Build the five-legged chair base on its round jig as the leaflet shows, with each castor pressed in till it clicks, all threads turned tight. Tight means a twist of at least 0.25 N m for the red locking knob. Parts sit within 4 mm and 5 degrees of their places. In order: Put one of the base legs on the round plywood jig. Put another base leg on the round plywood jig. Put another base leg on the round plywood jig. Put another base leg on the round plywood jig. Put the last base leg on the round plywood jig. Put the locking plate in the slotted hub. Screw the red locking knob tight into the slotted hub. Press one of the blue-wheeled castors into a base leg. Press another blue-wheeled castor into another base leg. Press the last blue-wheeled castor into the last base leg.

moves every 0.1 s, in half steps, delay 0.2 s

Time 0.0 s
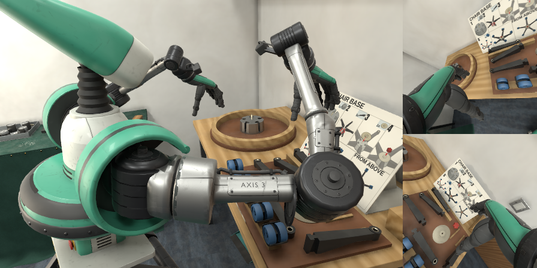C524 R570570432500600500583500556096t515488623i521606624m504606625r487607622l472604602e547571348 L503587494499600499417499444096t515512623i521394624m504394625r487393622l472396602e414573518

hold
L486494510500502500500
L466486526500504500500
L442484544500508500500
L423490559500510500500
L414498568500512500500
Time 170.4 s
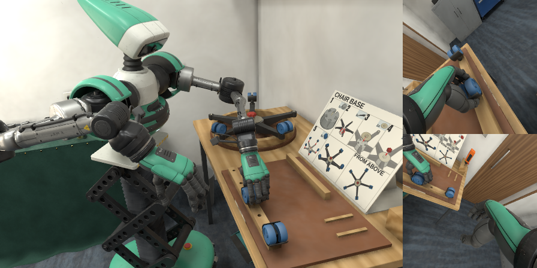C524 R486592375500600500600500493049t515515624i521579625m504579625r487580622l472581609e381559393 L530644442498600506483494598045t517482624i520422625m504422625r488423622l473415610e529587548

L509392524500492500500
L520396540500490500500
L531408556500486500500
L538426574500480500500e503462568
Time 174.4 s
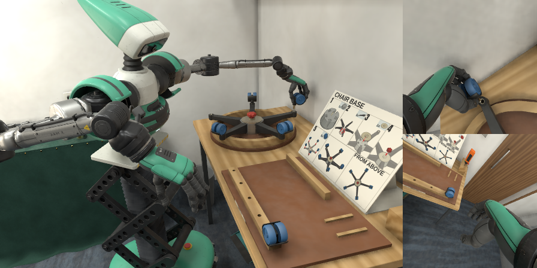C524 R486592375500600500600500493049t515515624i521579625m504579625r487580622l472581609e381559393 L617625604500600498401500486044t515481624i521422625m504423625r487422622l473415610e509571611

L498504501499500498500
L496510499498498494500
L496516499
L498516501
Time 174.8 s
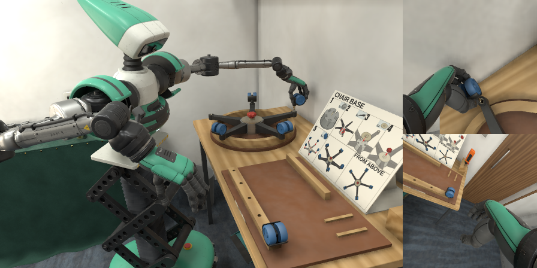C524 R487592375500600500600500493049t515515624i521579625m504579625r487580622l472581609e381559393 L617626604502600498401502485044t515481624i521422625m504423625r487422622l473414610e508572612

L498520501
L500522500
L500514500
hold
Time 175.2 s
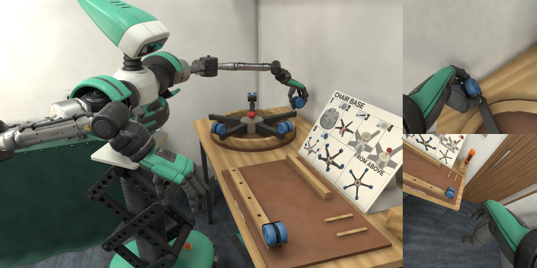C524 R486592375500600500600500493049t515515624i521579625m504579625r487580622l472581609e381559393 L617630604503600498401503485044t515481624i521422625m504423625r487422622l473414610e507572612

hold
L500512500
L500524500
L499530498
L498530499e503500497
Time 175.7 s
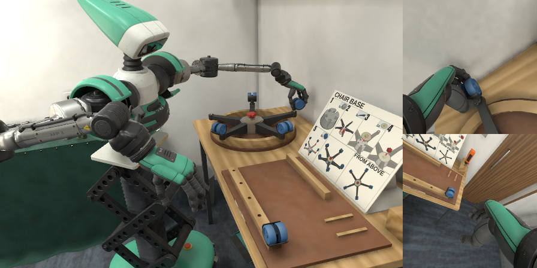C524 R486592375500600500600500493049t515515624i521579625m504579625r487580622l472581609e381559393 L617632604503600498401503485044t515481624i521422625m504423625r487422622l473414610e508573612

L500532500
L500528500t505458484i499525494r501506499
L500520500
L500508500
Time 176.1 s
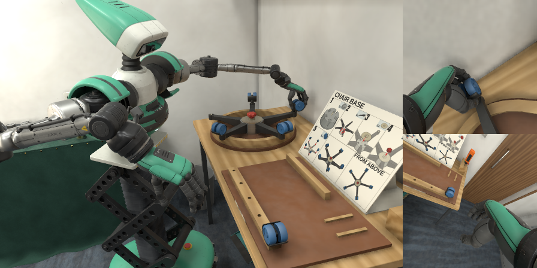C524 R486592375501600500600499493049t515515624i521579625m504579625r487580622l472581609e381558393 L617634604505600497401504485044t515481624i521422625m504423624r487422622l473414610e508573611

L499500498
L501494496501502502500
L500490492500504500500
L501486489500506500500
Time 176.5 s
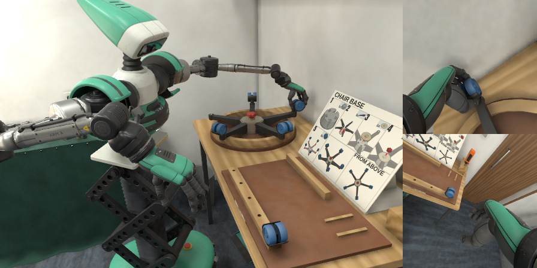C524 R486592375500600500600500493049t515515624i521579625m504579625r487580622l472581609e381558393 L617633604503600498401503485044t515481624i521422625m504423625r488421622l473414610e508573612

hold
hold
hold
L500498500t503464489i500520496m500510498r500505499
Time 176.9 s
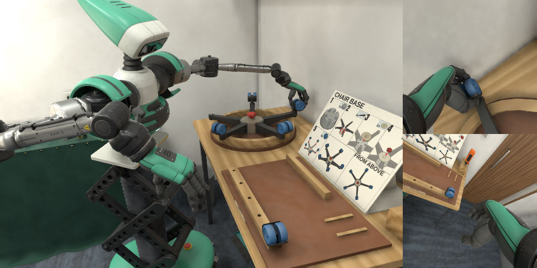C524 R486592375500600500600500493049t515515624i521579625m504579625r487580622l472581609e381558393 L617632602503600498401503489044t516482624i521422625m504423625r488422622l473414610e508573612

L500504500t501486497i500508499m500504499r500502500l500499500
L500504500t500501500i500499500m500499500r500499500
Lt500501500i500499500
L500500500t500501500i500498500m500498500r500498500l500498499
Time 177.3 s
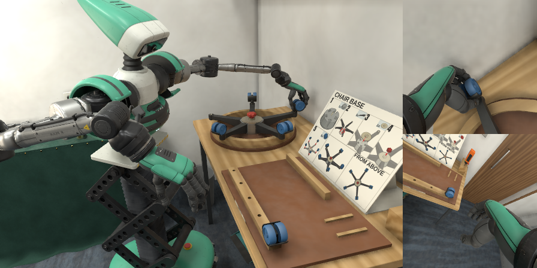C524 R486592375500600500600500493049t515515624i521579625m504579625r487580622l472581609e381558393 L617633602503600498401503489046t516483624i521422625m504423625r487421622l473413610e508573612

Lt500501500i500498500m500498500r500497500l500497499
Lt500504500i500495500m500495500r500495500l500495498
Lt500512499i500490500m500490500r500490500l500490496
Lt500514500i500486500m500485501r500486500l499488495
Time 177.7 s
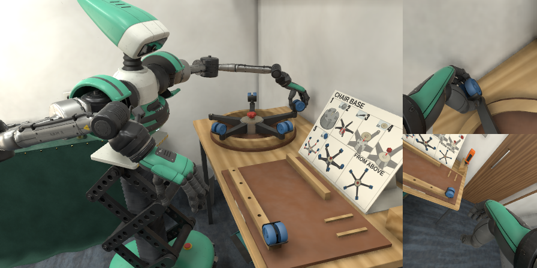C524 R486592375500600500600500493049t515515624i521579625m504579625r487580622l472581609e381558393 L617633602503600498401503488051t515486624i521419625m504420625r487418622l473410609e508573611

Lt500510500i500491500m500490501r500491500l499491496
Lt500504500i500498500m500497500r500497500
R505502503500504500500t500496500i500504500m500504500r500504500l500504500 L498488499i500502500r500502500
R519510509500514500500t500491500i500510500m500509500r500509500l500510500 L498458499l500501501
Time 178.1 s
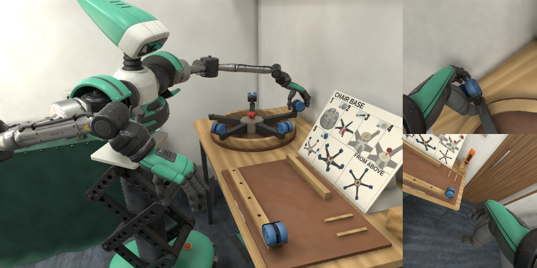C524 R486592375500600500600500493049t515515624i521579625m504579625r487580622l472581609e381558393 L617633602503600498401503488079t515499624i521406626m504406626r487405622l472398604e508573611

R535518515500524500500t500488500i500513500m500513500r500512500l500512498 L496426499l500502501
R545522518500532500500t500491500m500509500 L491402498498502501500l500503502
R552524521502536499500l501502499 L484392494500506500500l500503502
R554526522502536499500l500501500 L474392489500510500500l501504502
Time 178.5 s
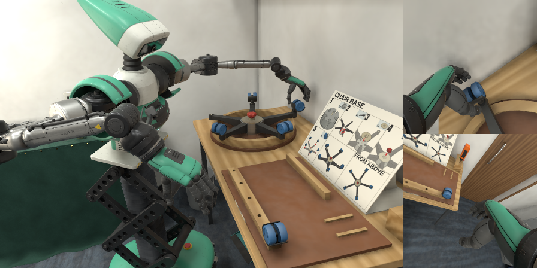C524 R492595377500600500598500481071t515505624i521590626m504590625r487590622l472593608e383558391 L616623602503600498401503488077t515499624i521408626m504407625r487407622l472400604e507571613

R555528524501536502500 L460400484500514500500
R554526522501538502500 L443410477501520502500l500503501
R554526522500538500500 L427424471502526501500
R554526522500538500500 L413442465502530501500t500499500
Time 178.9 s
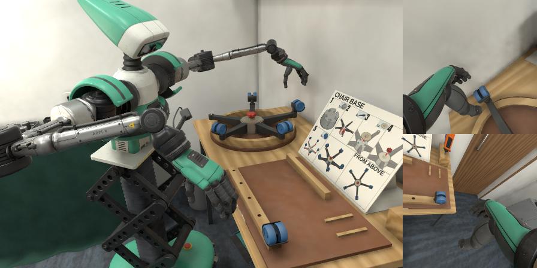C524 R503600382499600502590502456076t515501624i521592625m504592625r487592622l472595607e394560385 L610601599503600497400503496077t515499624i521408626m504407625r487407622l472404606e503566616

R555526524500538500500 L404462461501534502500l500501501
R554526522501538502500 L398482456501536504500l500500501
R554528522501538502500 L396494455501536504500e429494529
R554528522501536502500 L396500455501536504500e430502524
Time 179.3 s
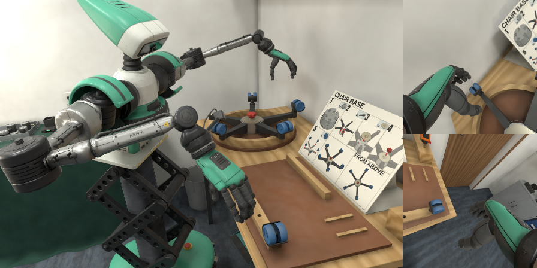C524 R515606387500600504574503433076t515501624i521592625m504592625r487592622l472595607e411566380 L592590592503600499402503519076t515499624i521408626m504407625r487407622l472406607e491563623

R555526524501536502500 L398502456499536504500e434500517
R555524524499536502500e591520513 L401500458499536504500e435498514
R553528524499538502500 L412506463501532504500
R554526522501538502500 L435510471499524502500
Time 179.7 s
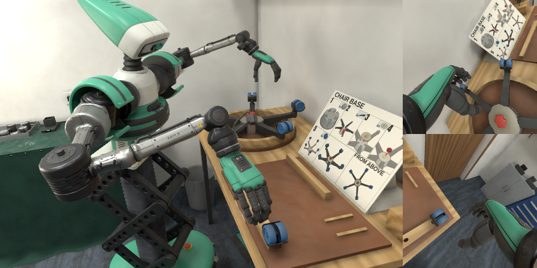C524 R526612392499600505553505415076t515501624i521592625m504592625r487592622l472595607e430573380 L570589583501600500410501543076t515498624i521408626m504407625r487407622l472408608e476562629

R552532522501536502500 L460518482499514502500
R552538521501532502500 L483516490
R542544517501526502500 L495510497
R526544509501516502500
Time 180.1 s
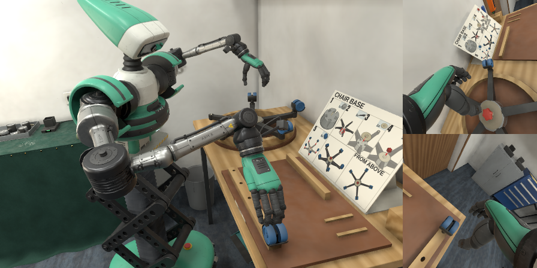C524 R538618396499600506529506404076t515501624i521592625m504592625r487592622l472595607e449577385 L558591578501600500417500556076t515498624i521408626m504407625r487407622l472408608e466562630

R509536504498508501500 L498502501
R501522502 L498500499500502500500
R498510501
R500504500
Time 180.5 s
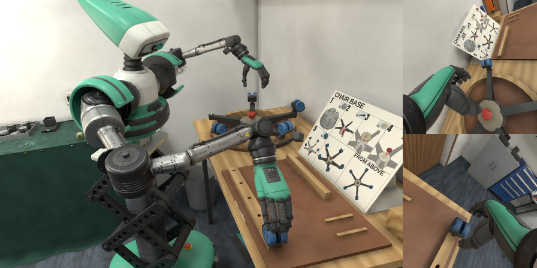C524 R542627398498600506518507402076t515501624i521592625m504592625r487592622l472595607e458582390 L558592578500600500417500556076t515498624i521408626m504407625r487407622l472408608e465562630

hold
hold
hold
R501516498501500498500t500505500i500496500m500495500r500497500l500498501
R505534495503498497500r500496500
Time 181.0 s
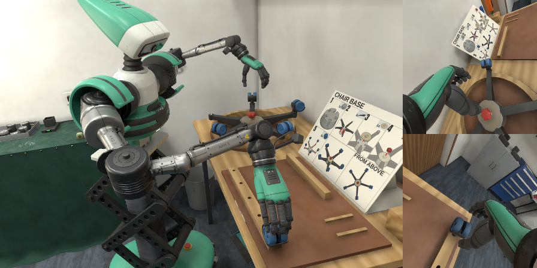C524 R542627398498600506518506402076t515501624i521592625m504592625r487592622l472595607e458582390 L558592578500600500417500556076t515498624i521408626m504407625r487407622l472408608e465562630

R503550497t500505500i500495500m500495500r500496500l501497501e496512501
R501556502t500505500i500495500m500495500r500496500l501496501e499512502
R499552504i500495500m500495500r500496500l500496501
R499540504t500504500i500495500m500495500r500495500l500493501
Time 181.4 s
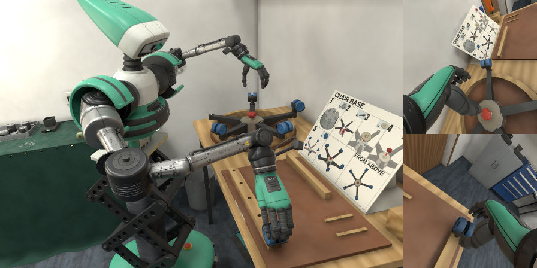C524 R543634398499600508519508402067t515506624i521588625m504587625r487589622l472592608e457584391 L557592578500600500417500556076t515498624i521408626m504407625r487407622l472408608e465562630

R501520502t500504500i500495500m500495500r500495500
R500508500t500504500i500495500m500495500r500495500l500495500
Rt500504500i500495500m500495500r500495500l500497500
R498500501t500504500i500495500m500501500r500495500l500497500
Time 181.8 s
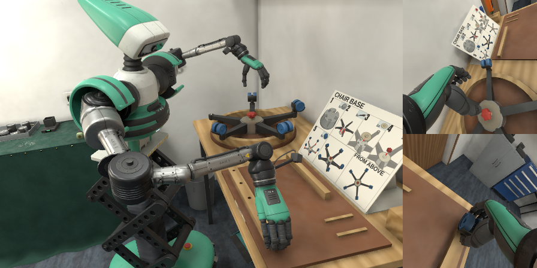C524 R543642398499600508519508402055t515511624i521581625m504581625r487583622l473584610e457587391 L558592578500600500417500556076t515498624i521408626m504407625r487407622l472408608e465562630

Rt500501500i500499500m500499500r500494500l500495500
Rt501517498i500492499m500495499l500494500
Rt502533492i500483497m500489498r500495499
Rt503544485i500476494m500487496r501493498
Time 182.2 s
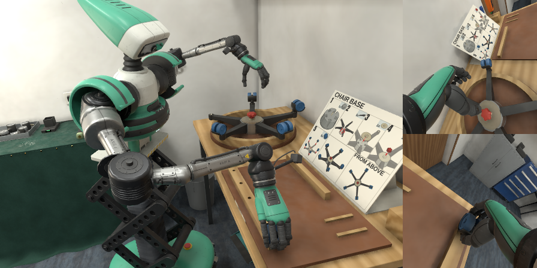C524 R543642398500600507519507402051t515514625i521579626m504579625r487577622l473579610e457587391 L558592578500600500417500556076t515498624i521408626m504407625r487407622l472408608e465562630

Rt503542485i500475494m500487496
Rt503543484i499473493m501484496l500497500
Rt502543484
R500488500
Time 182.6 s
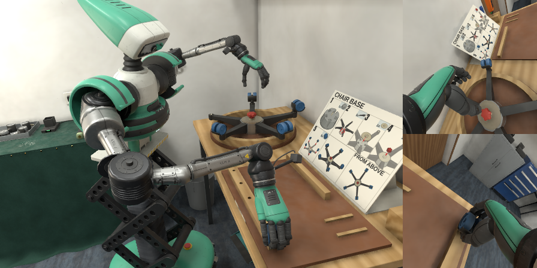C524 R543642398500600507519507402045t517517624i521578625m504578625r488576622l473575610e457587391 L557592578500600500417500556076t515498624i521408626m504407625r487407622l472408608e465562630

R500458500
R504424505502496499500
R502400516502488499500
R503404524500480500500
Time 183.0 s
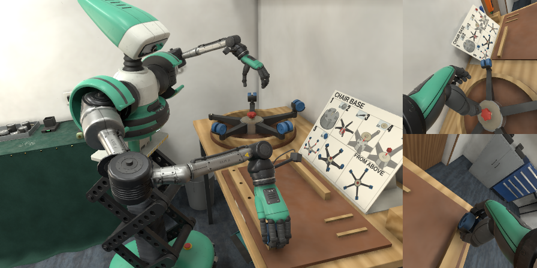C524 R543640398500600507519507402044t517518624i520577625m504576624r488576622l473573610e457586391 L558592578500600500417500556076t515498624i521408626m504407625r487407622l472408608e465562630

R503432532499470498500m500488497e495472491
R503464541501462498500
R504486543501460498500
R504496543499460498500t500543483i501474493
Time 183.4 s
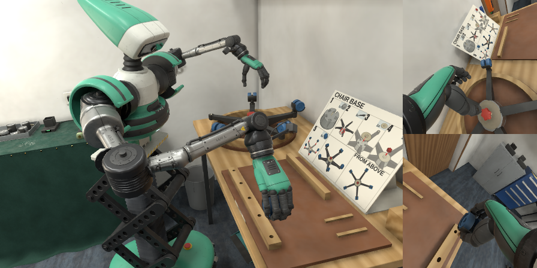C524 R544621403500600507533506406044t517518624i520577625m504575624r488576622l473573610e457580389 L557592578500600500417500556076t515498624i521408626m504407625r487407622l472408608e465562630

R504500545499460498500
R504500545501460498500
R504500545501462498500
R504498543501462498500
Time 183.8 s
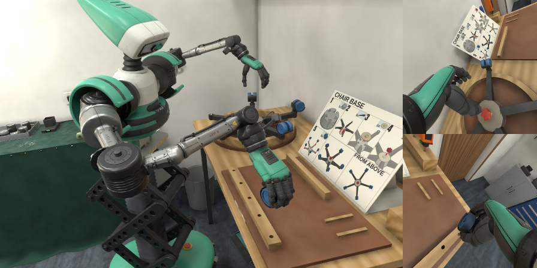C524 R545620412499600506559505419044t517518624i521577625m505576624r488577622l473573610e455579388 L557592578500600500417500556076t515498624i521408626m504407625r487407622l472408608e465562630

R504498545501460498500
R504498545499460498500e497494497
R504498545499460498500
R504498543501462498500
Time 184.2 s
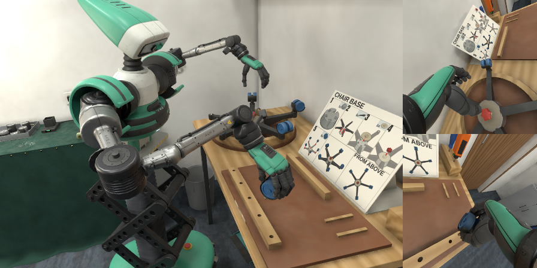C524 R546620421499600506579504439044t516518624i521577625m505576624r488577622l473573610e453580388 L558592578500600500417500556076t515498624i521408626m504407625r487407622l472408608e465562630

R504500545501462498500
R504500543501460498500
R504500545501460498500
R504498543499462498500
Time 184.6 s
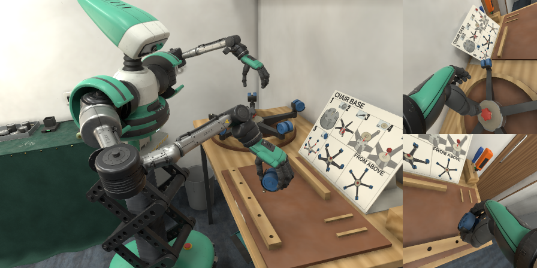C524 R547620431499600505593503464044t516518624i521577625m505576624r488577622l473573610e454580388 L558592578500600500417500556076t515498624i521408626m504407625r487407622l472408608e465562630

R504498545500462500500
R504498545502460499500
R504498545501460498500
R504498543499460498500e512496507
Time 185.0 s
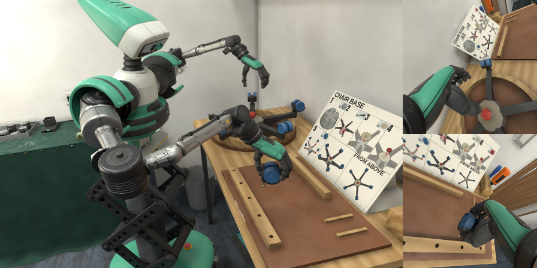C524 R548620440498600504600502492044t516518624i521577625m505576624r488577622l473573610e455580389 L557592578500600500417500556076t515498624i521408626m504407625r487407622l472408608e465562630

R504498543499460498500
R506498542501460498500t500543484m500488498
R504500545502462499500
R504498545502462499500
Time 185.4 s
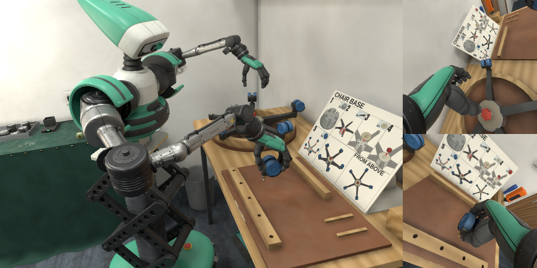C524 R549620449498600503598501522044t516518624i521577625m505576624r488577622l473573610e458580391 L558592578500600500417500556076t515498624i521408626m504407625r487407622l472408608e465562630

R504498545502460499500
R504500543500460500500
R504498543499462498500
R504498545499462498500
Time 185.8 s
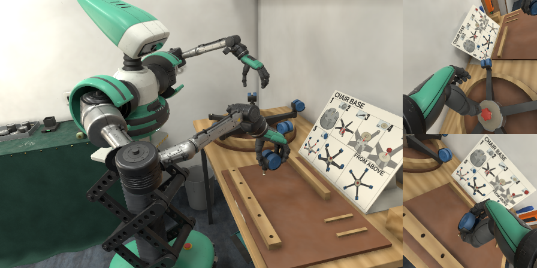C524 R550620458498600503587500549044t515518624i521577625m505576625r488577622l473573610e463582394 L558592578500600500417500556076t515498624i521408626m504407625r487407622l472408608e465562630

R504498545502460499500
R504498543502460499500
R504498543502460499500
R504500545500460500500
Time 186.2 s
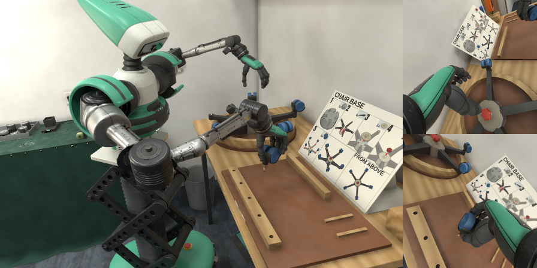C524 R552620468498600502570500572044t515518624i521577625m505576625r488577622l473573610e469583399 L557592578500600500417500556076t515498624i521408626m504407625r487407622l472408608e465562630

R504500545500462500500e535496536
R506498544499462498500
R506496542501460498500
R504496543502460499500
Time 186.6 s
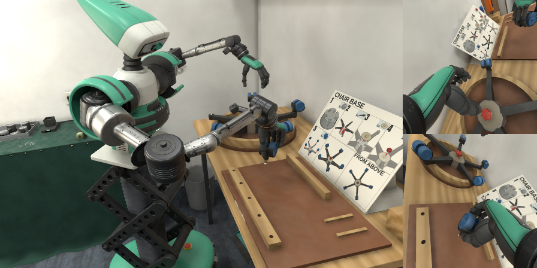C524 R552620477497600501547500589044t515518624i521577625m505576625r488577622l473573610e476583406 L558592578500600500417500556076t515498624i521408626m504407625r487407622l472408608e465562630

R504498543500462500500
R504498545500462500500
R504498545500462500500
R505498540500464500500
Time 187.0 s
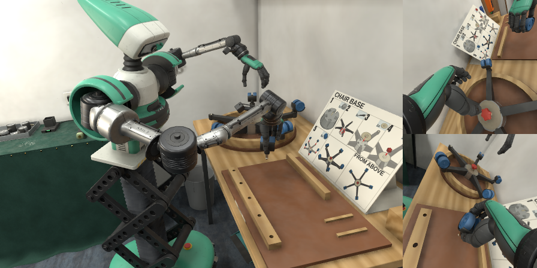C524 R554620486497600501519500598044t515518624i521577625m505576625r488577622l473573610e484583416 L558592578500600500417500556076t515498624i521408626m504407625r487407622l472408608e465562630

R505498532499470498500
R502498522500480500500
R501498510500490500500
hold
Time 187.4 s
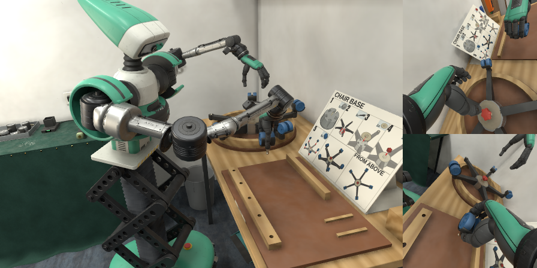C524 R555620494498600500494500600044t515518624i521577625m505576625r488577622l473573610e490582428 L558592578500600500417500556076t515498624i521408626m504407625r487407622l472408608e465562630

hold
hold
B500500501
R498500501 B500501506
B500502516
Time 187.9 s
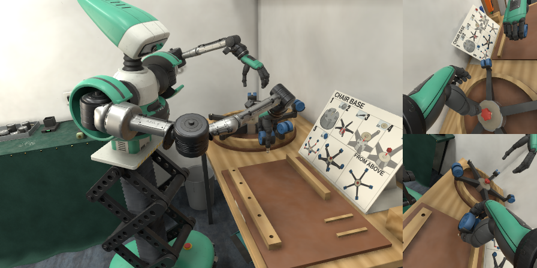C524 R555620496498600500489500599044t515518624i521577625m505576625r488577622l473573610e491581431 L558592578500600500417500556076t515498624i521408626m504407625r487407622l472408608e465562630

B500502526
B500503536
Rt502543484m499488498 B500504544
B500505553
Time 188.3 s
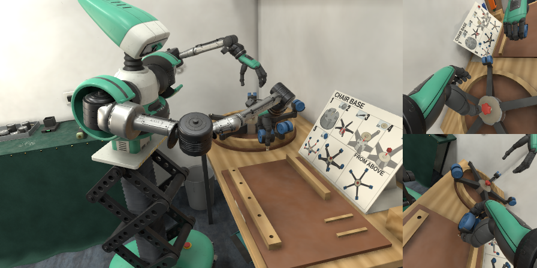C524 R556620502497600500485500599044t515518624i521577625m505576625r488577622l473573610e494581434 L555592584500600500415500553076t515498624i521408626m504407625r487407622l472408608e460562632

B500505561
B500505567
B500506572
B500507577
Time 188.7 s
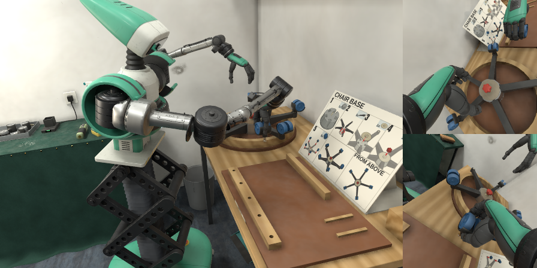C524 R556620522498600499470500596044t515518624i521577625m504576625r488577622l473573610e505581446 L543592603500600500408500539076t515498624i521408626m504407625r487407622l472408608e442562637

B500507581
B500507584
B500507585
B500507584
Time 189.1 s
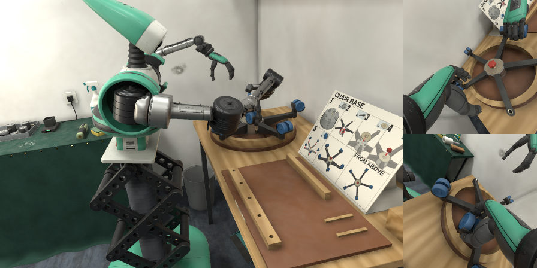C524 R551620553498600499450500587044t515518624i521577625m504576625r488577622l473573610e518581467 L520592629500600500402500518076t515498624i521408626m504407625r487407622l472408608e414562639

B500507582
B500507579
B499507576
B499506571
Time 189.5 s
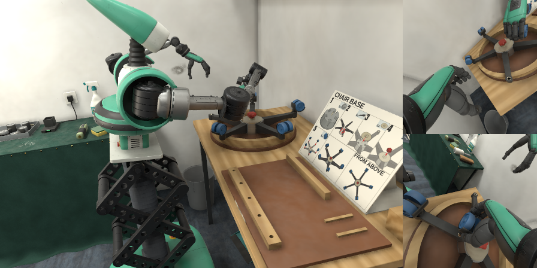C524 R537620583498600498430500572044t515518624i521577625m504576625r488577622l473573610e527581492 L489592650500600500400500494076t515498624i521408626m504407625r487407622l472408608e384562635

B500506565
L499498498 B501505558
B500504550
B500503542
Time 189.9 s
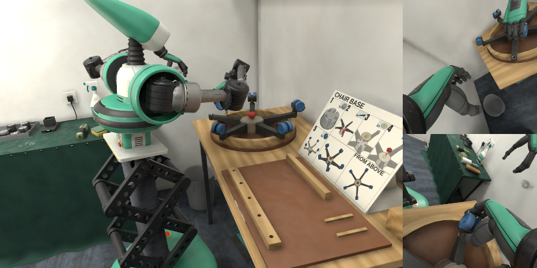C524 R519620607499600498417500556044t515518624i521577625m504576625r488577622l473573610e529581516 L458592662500600500404500473076t515498624i521408626m504407625r487407622l472408608e359562625

B500503533
B500502523
B500501512
hold
